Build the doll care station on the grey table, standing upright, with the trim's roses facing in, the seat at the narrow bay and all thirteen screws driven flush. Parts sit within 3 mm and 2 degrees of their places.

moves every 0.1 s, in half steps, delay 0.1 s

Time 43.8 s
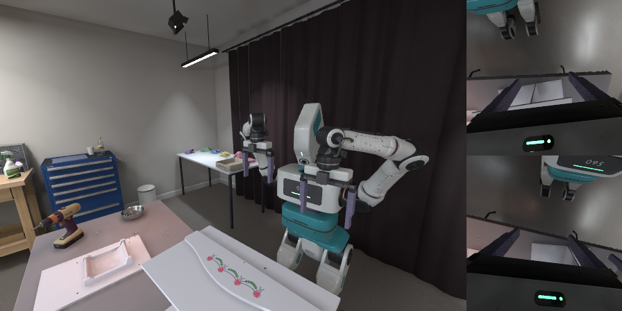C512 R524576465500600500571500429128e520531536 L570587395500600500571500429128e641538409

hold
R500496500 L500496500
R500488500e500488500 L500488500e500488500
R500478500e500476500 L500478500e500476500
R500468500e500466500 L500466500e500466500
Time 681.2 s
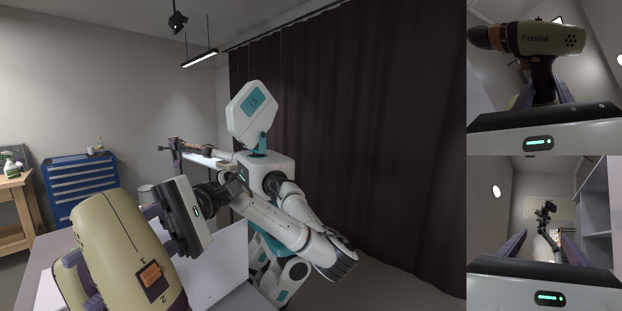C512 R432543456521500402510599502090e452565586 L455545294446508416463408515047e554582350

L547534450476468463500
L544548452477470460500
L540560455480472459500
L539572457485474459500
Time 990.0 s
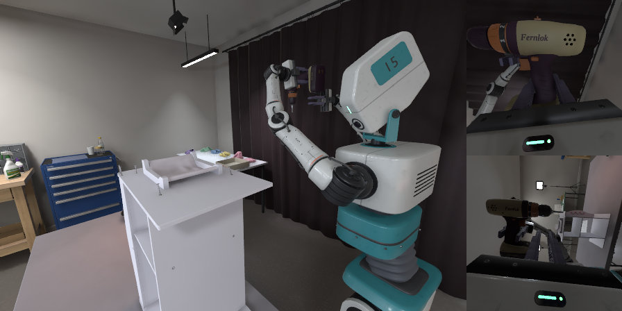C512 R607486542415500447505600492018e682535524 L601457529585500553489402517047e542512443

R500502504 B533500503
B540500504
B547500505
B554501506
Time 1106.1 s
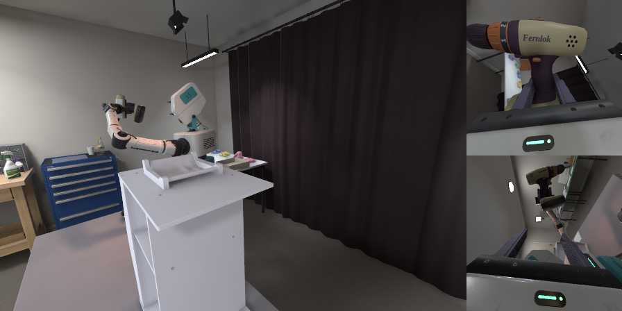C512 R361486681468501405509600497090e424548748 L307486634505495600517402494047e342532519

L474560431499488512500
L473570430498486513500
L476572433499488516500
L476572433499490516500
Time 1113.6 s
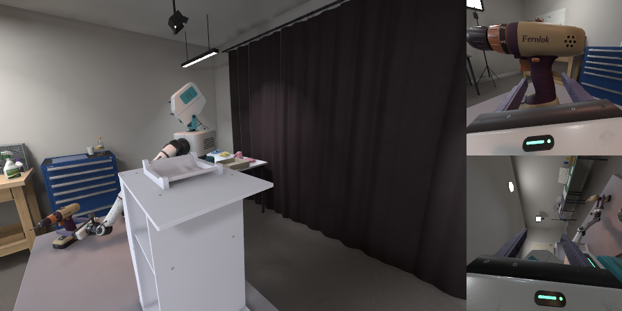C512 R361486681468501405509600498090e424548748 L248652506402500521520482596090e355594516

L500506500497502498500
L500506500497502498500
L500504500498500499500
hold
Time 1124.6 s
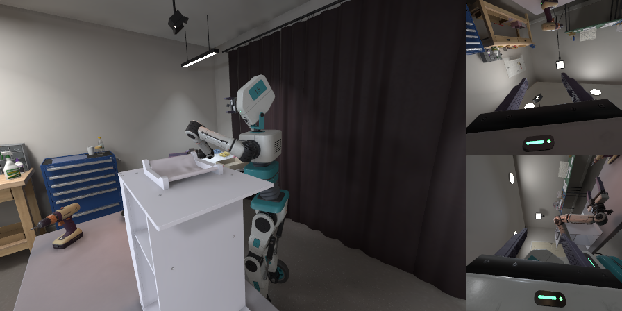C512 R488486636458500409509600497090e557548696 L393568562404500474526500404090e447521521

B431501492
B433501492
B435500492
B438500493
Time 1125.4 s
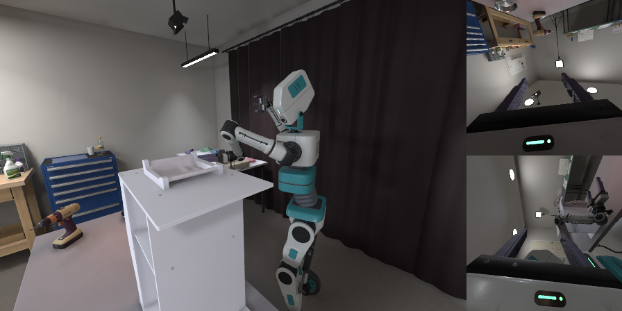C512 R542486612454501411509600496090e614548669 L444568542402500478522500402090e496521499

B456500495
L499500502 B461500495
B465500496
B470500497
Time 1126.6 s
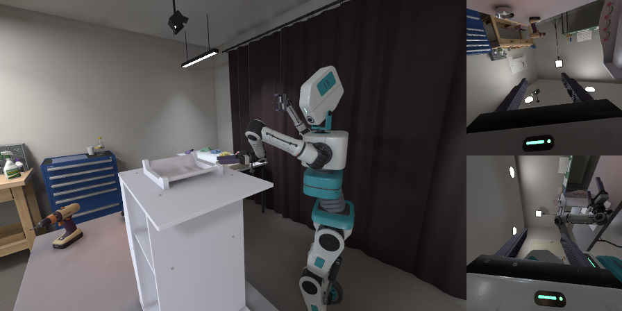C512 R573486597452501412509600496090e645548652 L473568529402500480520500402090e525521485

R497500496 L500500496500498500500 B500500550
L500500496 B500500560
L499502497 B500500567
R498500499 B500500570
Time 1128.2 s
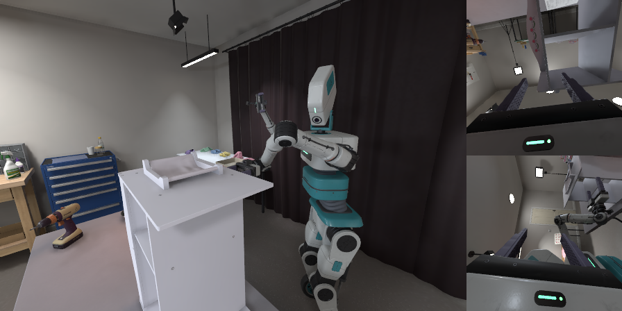C512 R544486562495501400509600500090e586548643 L483568458421500439561500421090e549522441

hold
L481500480500500500460
L461500459
L451498447500498500500
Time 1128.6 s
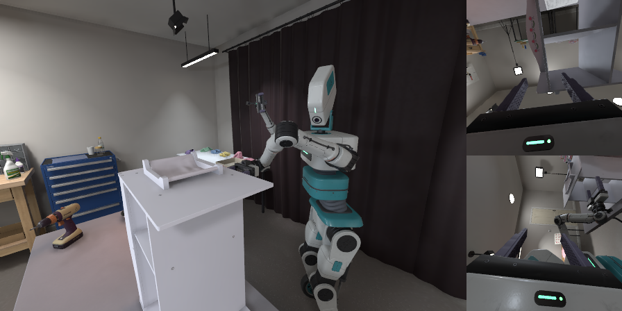C512 R544486562495501400509600500090e586548643 L479568453421500439561500421090e550522437

L449498448
L456500456
L468500467501500502500e503518472
L482500481
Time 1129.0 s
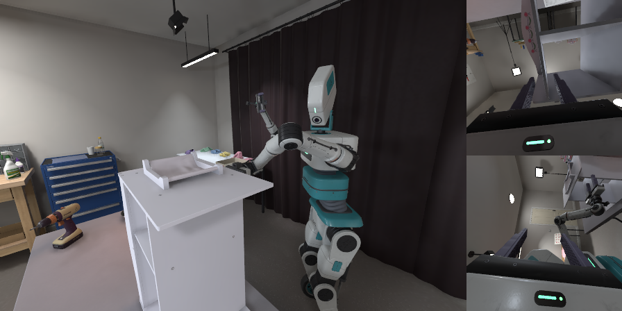C512 R544486562495501400509600500090e586548643 L471568444422500438562500422050e551523433

L495500494500500500500
L500498500
hold
hold
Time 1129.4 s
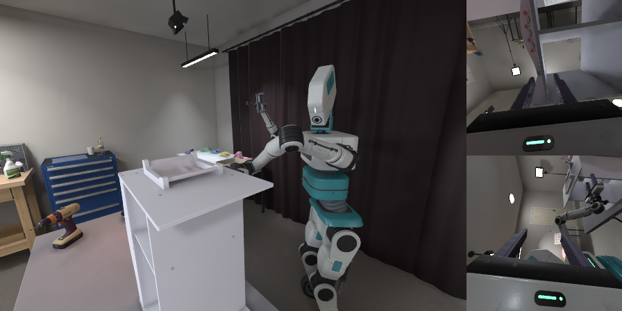C512 R544486562495501400509600500090e586548643 L469568443422500438562500422050e551525430

L500502500e498530478
Le496558461
L500502500e496570461
Le501566463
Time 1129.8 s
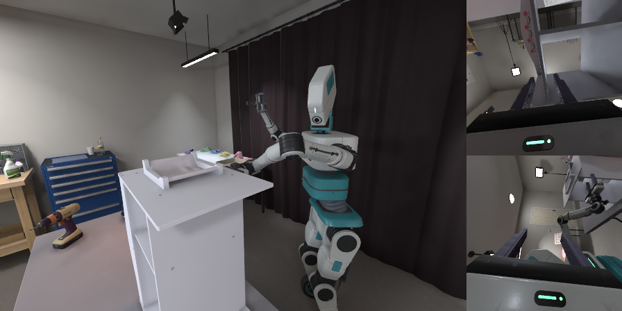C512 R544486562495501400509600500090e586548643 L469568443422501438562500422050e550531426

Le501568470
Le504568473
Le505572478
Re504498502 Le506568485
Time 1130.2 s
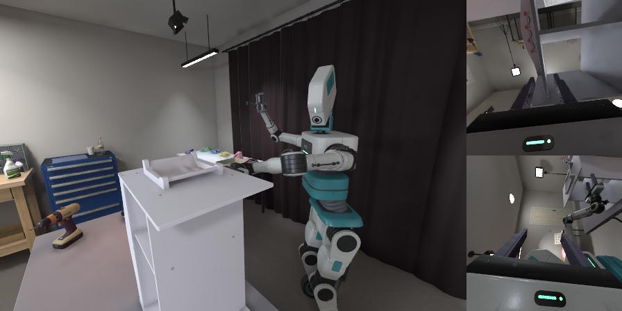C512 R544486562495501400510600500090e586548643 L469568443422501438562500422050e551550418

Le508566488
Le509568492
Re496502498 L500498500e510566497
Le511568501
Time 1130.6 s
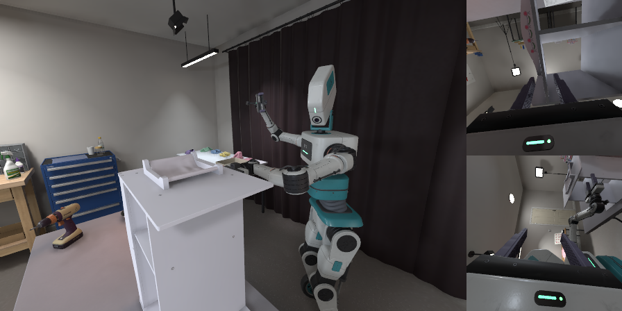C512 R544485562495501400509600500090e586548644 L469568443422501438562500422050e553564417

Le512568505
Le513566510
Le516568516
Le517568520
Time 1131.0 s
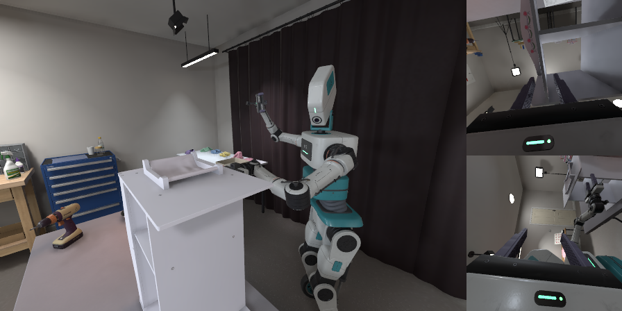C512 R544486562495501400509600500090e586548643 L469568443422501438562500422050e555575418

Le518568524
Le518568532
Le521568537
Le523566543
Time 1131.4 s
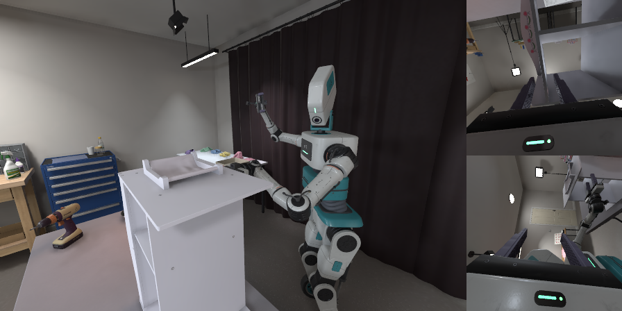C512 R544486562495501400509600500090e586548643 L469568443422501438562500422050e560594426

Le525564552
Le527560558
L500500500e527554561
Le517534543
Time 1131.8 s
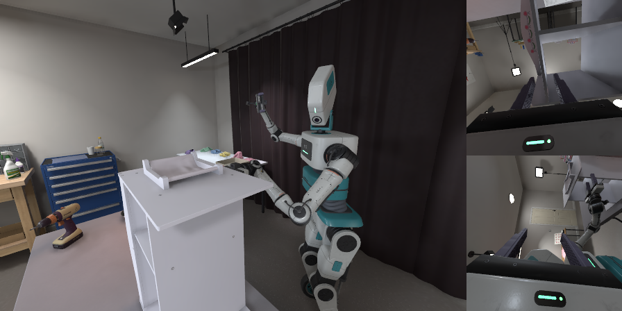C512 R544486562495501400509600500090e586548643 L469568443422501438562500422050e564604435

L500500500
hold
hold
hold
L479500484500500500490
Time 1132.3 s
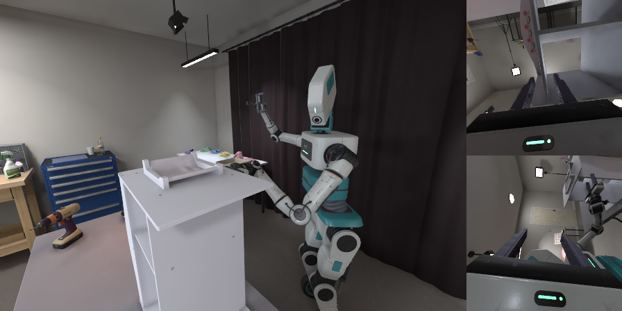C512 R544486562495501400509600500090e586548643 L469568443422500438562500422050e566608440

L458500465
L447500458
L446500457
L447498458
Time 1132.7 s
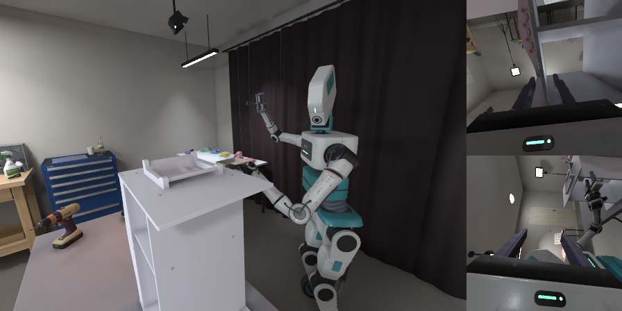C512 R544486562495501400509600500090e586548643 L462568437422500437563500422040e564606438

L448498460
L450500461
L454500463
L459500466
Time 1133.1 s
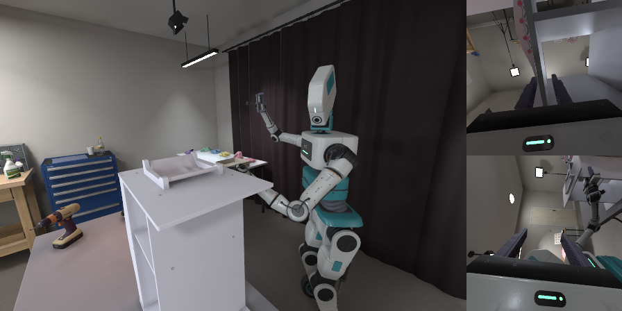C512 R544486562495501400509600500090e586548643 L450568428422500437563500422040e561602437

L467500473
L480500485
hold
hold
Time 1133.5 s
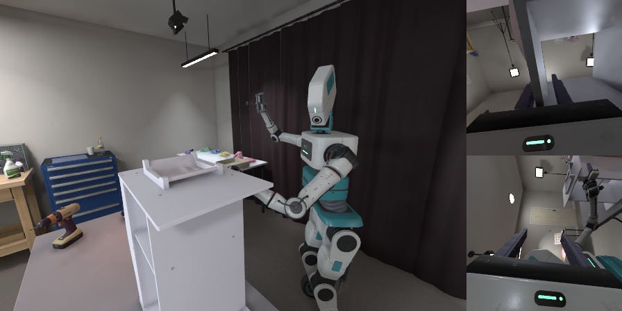C512 R544486562495501400509600500090e586548643 L443568422422500438562500422040e558598436

L500500500500500500460
hold
hold
hold
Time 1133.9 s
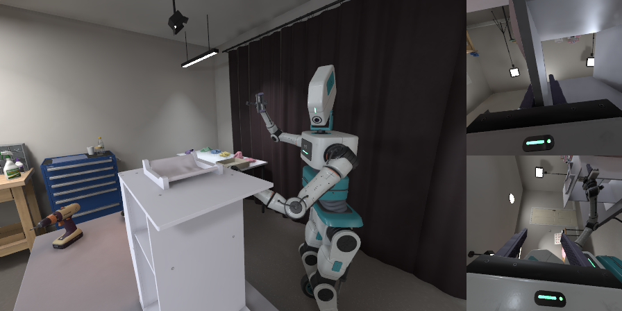C512 R544486562495501400509600500090e586548643 L443568422422500438562500422015e558598436

hold
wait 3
L516474482505498506500e503496482
L532448463513498513500
L546422446520498517500
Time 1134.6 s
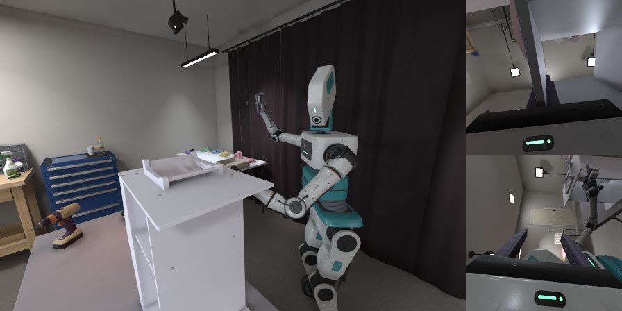C512 R543486562495501400510600500090e586548643 L443567421421500438562501421009e559599433

L552404434524496522500
L553402432523492525500
L554402437523492525500
L557410440522494523500
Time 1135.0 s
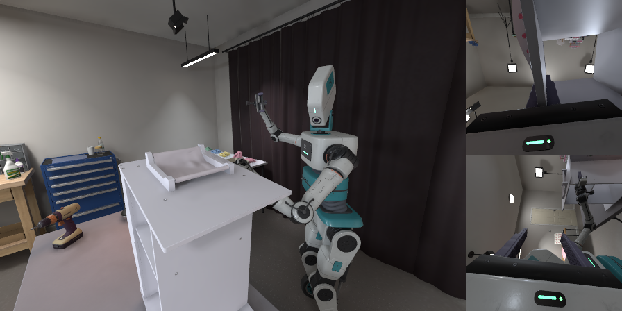C512 R543486561495501400510600500090e586548643 L453555408421501439561519423010e563598426

L562416441519496520500e513490469
L567422439519496520500e518492465
L567426437519496520500e519494469
L566434435518494519500e518496472
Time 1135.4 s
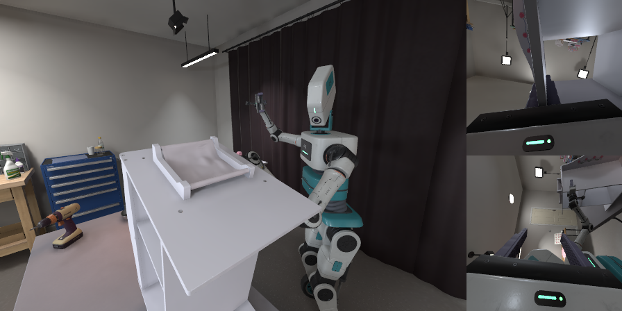C512 R543486561495501400510600500090e586548643 L462546396421501439558533425010e567597419

L566440432518494519500e519500476
L569448430518492519500e524500475
L568454428518492519500e523502478
L566462427520492517500e523502478
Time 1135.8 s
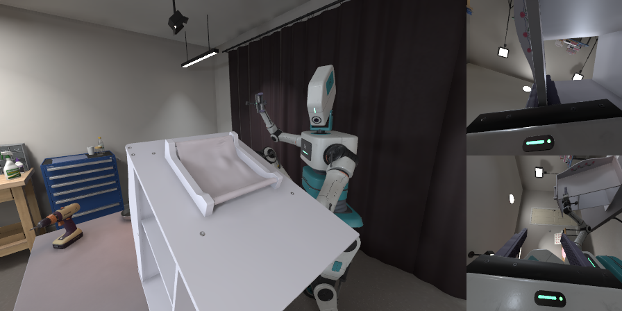C512 R543486561495501400510600500090e586548643 L474540382420501440554546430011e574598412

L565468425518494516500
L565476425518494516500
L564484426518494516500
L563492429518494516500
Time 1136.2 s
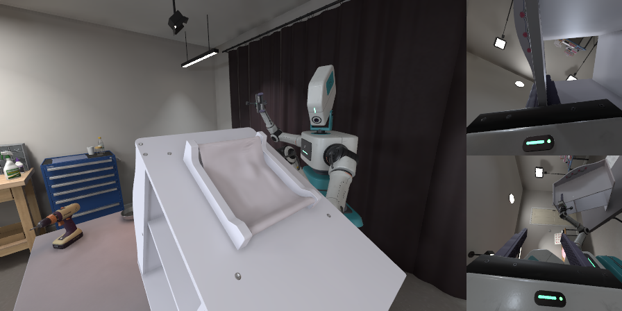C512 R543486562495501400510600500090e586548643 L487535366420500440549559436010e582599406

L563498429518494516500
L565506431518492516500
L565512431518492516500
L562520430520492515500e520524509
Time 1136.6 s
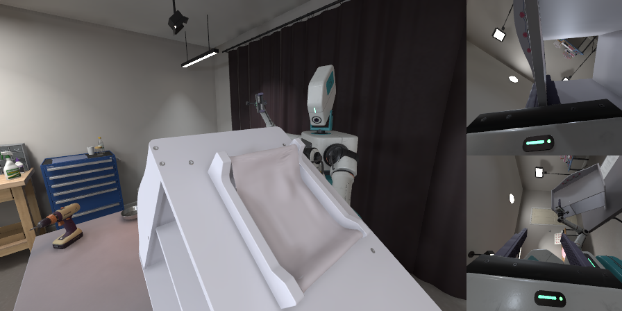C512 R543486562495501400510600500090e586548643 L500534350420500440543570443010e588600404

L560526432520492515500e519524510
L557534434520494515500e517526514
L551538442519496513500e514526517
L528534469513498510500e508526519
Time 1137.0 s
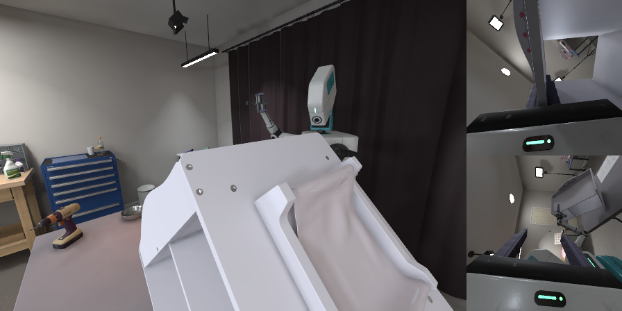C512 R544486562495501400509600500090e586548643 L514536334421499438537580452010e593601402

Le501524520
L490524516
L483522520
L484524516
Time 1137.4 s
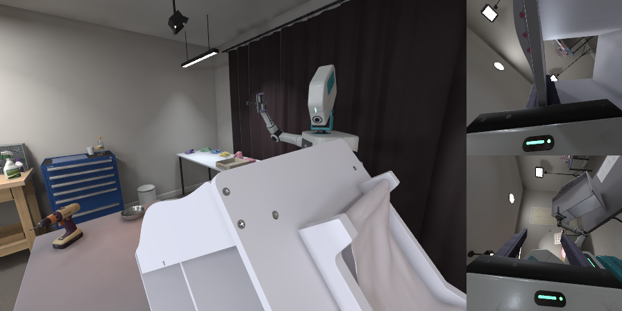C512 R544486562495501400509600500090e586548643 L519537328425500434537582457010e593602403

L495528504505508506500
L518540478512508511500
L534552453517508514500
L542562444518506516500
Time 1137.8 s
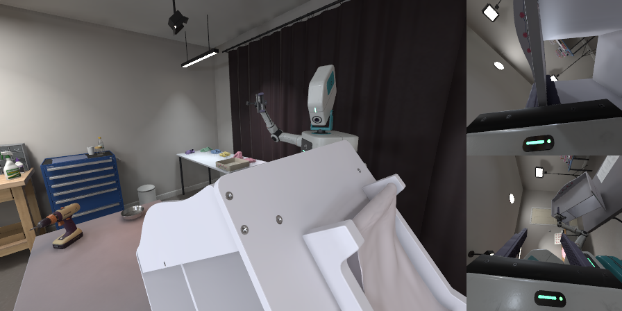C512 R544486562495501400509600500090e586548643 L521538325424500436535584458010e594602402

L542568447520502515500
L537572451518502516500
L533572455518504516500
L527576454517504517500
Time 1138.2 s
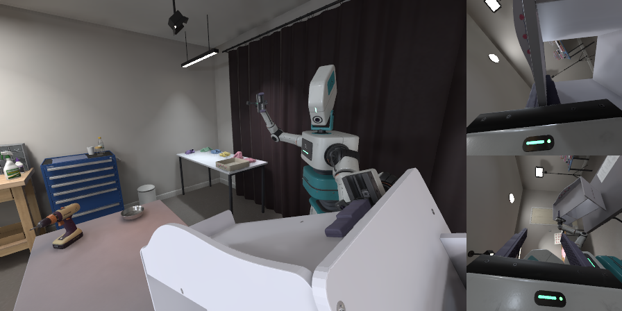C512 R545485562495501400509600500090e586548643 L535545310423501436527591468010e597602401

L523580455518504519500
R494502502 L521582457518504519500
L518582456518502519500
L524562454517500517500
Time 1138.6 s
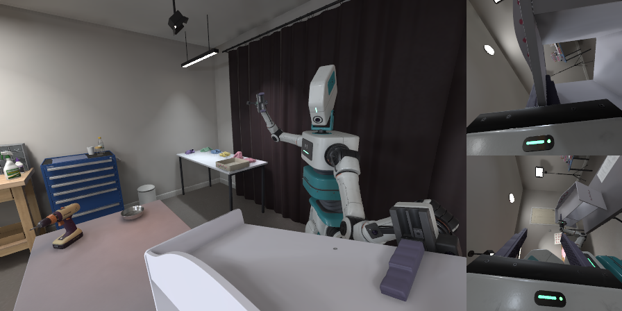C512 R545486561495501400509600500090e586548644 L545562296422501437515597482009e599603401

R498500507 L541528455508498509500
L550512461505496506500
L547508463505496506500
R504502507 L541498468503496503500
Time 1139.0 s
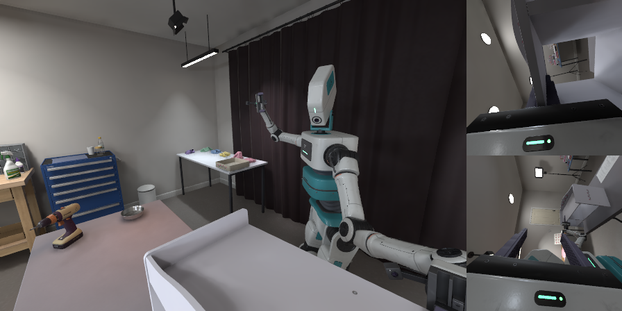C512 R543485561495501400510600500090e586548643 L550577286421500438505600493009e600601399

R505502509 L537490472501496502500
L532484479500496500500
R506502513 L529482481499496498500
L524490482497496500500
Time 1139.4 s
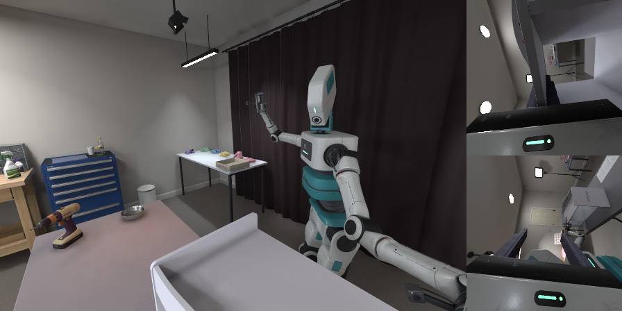C512 R543486561495501400510600500090e586548643 L555583280421500439500600500009e603597396

L522496482500496500500
hold
L512496490500494500500
hold
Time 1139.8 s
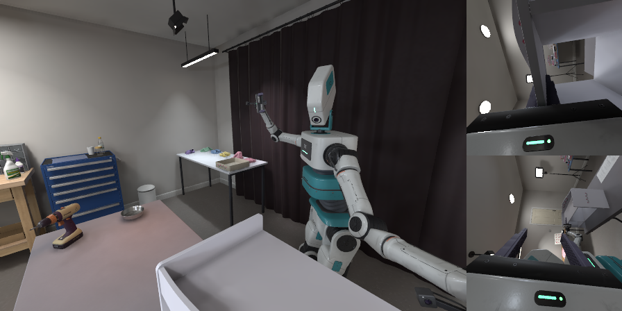C512 R543486562495501400510600500090e586548644 L558584279420500439500600500009e605594393

hold
L512496490
hold
hold
L502492499500500500500
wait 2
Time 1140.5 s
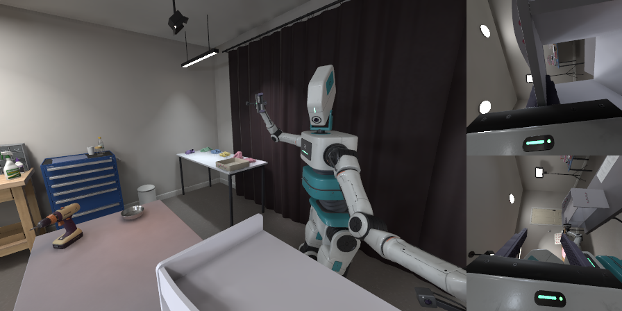C512 R544486562495501400510600500090e586548643 L558584279421500439500600500009e605595394

hold
L506500498500500500527
hold
hold
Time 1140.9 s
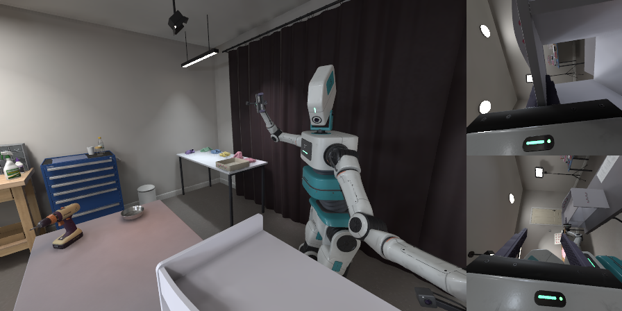C512 R544486562495501400510600500090e586548643 L558584279421500439500600500009e605595394

hold
hold
hold
L495504504
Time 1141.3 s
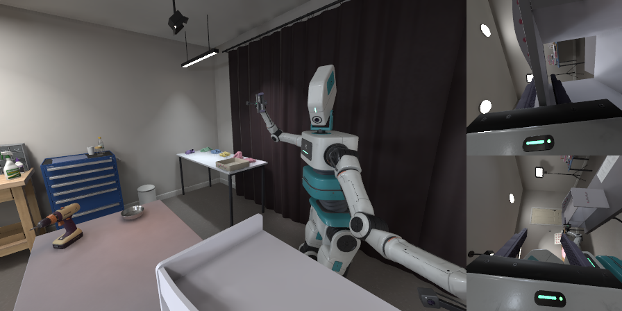C512 R544486562495501400509600500090e586548643 L559583278421500439500600500036e605594393

L498502501
hold
hold
L504502502500498500500
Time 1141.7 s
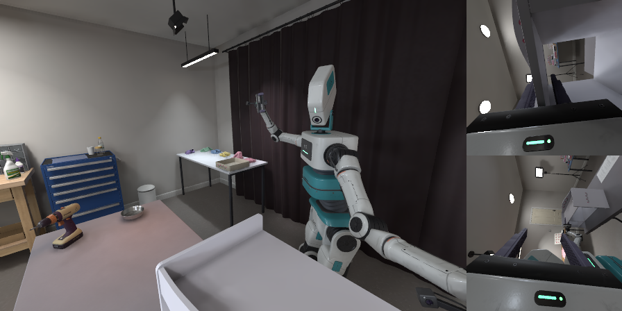C512 R544486562495501400509600500090e586548643 L558584278421500439500600500036e605595394

L530504514500494500500
L555504532
L570502546
L570500553
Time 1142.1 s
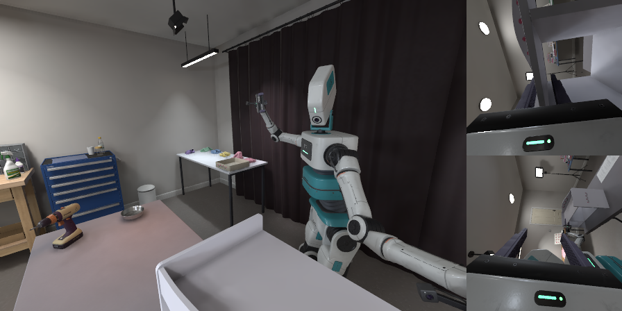C512 R544486562495501400509600500090e586548643 L566584283422500437500600500036e607602399

L570502556
L571502558
L571500558
L570500559
